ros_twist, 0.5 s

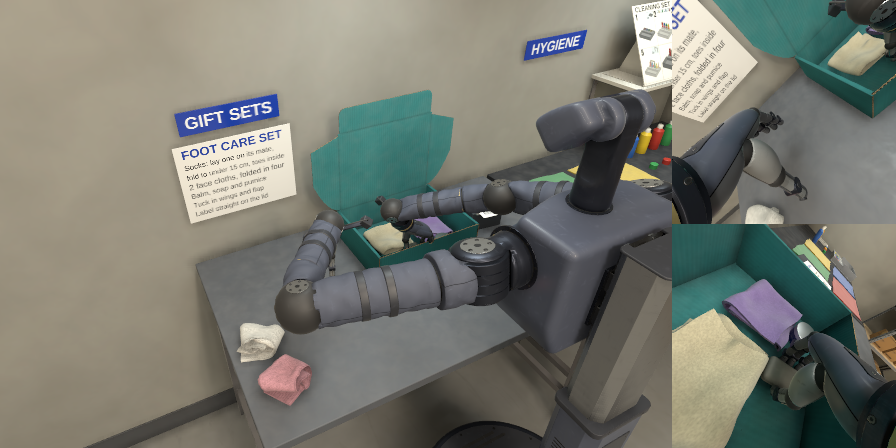R 589 -9 820, 0 0 -100, 2 -100 0, 37, tips 14 21 124, 21 73 125, 5 73 125, -13 73 122, -28 70 109. L 512 342 964, 0 1 -100, -99 16 0, 96, tips 15 13 123, 21 -106 124, 4 -106 125, -13 -107 121, -27 -101 104. Base. Camera -423 731 1809, 74 -33 -58, -43 -90 -3

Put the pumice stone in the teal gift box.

right_twist: {linear: {x: 0.000, y: 0.001, z: -0.001}, angular: {x: 0.00, y: 0.00, z: -0.02}}
right_gripper: {position: 0.044}
right_thumb: {thumb_x: -0.001, thumb_y: -0.045, thumb_z: 0.010}
right_index: {index_x: 0.000, index_y: 0.026, index_z: 0.005}
right_middle: {middle_x: -0.001, middle_y: 0.018, middle_z: 0.004}
right_ring: {ring_x: -0.001, ring_y: 0.009, ring_z: 0.002}
right_little: {little_x: 0.000, little_y: 0.005, little_z: 0.000}
left_twist: {linear: {x: 0.000, y: 0.000, z: 0.000}, angular: {x: 0.00, y: 0.00, z: 0.00}}
left_gripper: {position: 0.096}
left_thumb: {thumb_x: 0.000, thumb_y: 0.000, thumb_z: 0.000}
left_index: {index_x: 0.000, index_y: 0.000, index_z: 0.000}
left_middle: {middle_x: 0.000, middle_y: 0.000, middle_z: 0.000}
left_ring: {ring_x: 0.000, ring_y: 0.000, ring_z: 0.000}
left_little: {little_x: 0.000, little_y: 0.000, little_z: 0.000}
cmd_vel: {linear: {x: 0.000, y: 0.000}, angular: {z: 0.000}}
